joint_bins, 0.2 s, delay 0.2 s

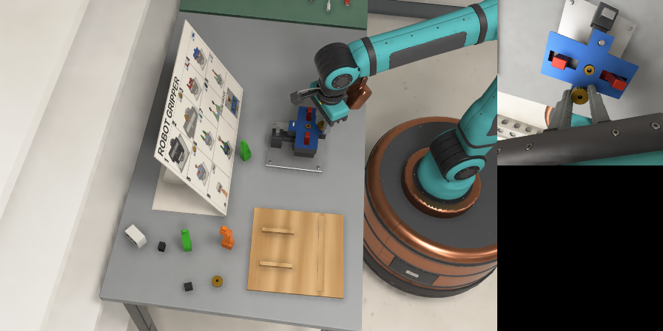R joints 6 -10 112 0 78 167, 545 -54 941, 0 0 -100, 13 -99 0, 24. Camera 1012 660 2082, -18 -49 -85, -95 32 2

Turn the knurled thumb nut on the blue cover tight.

128 128 128 128 128 128 82
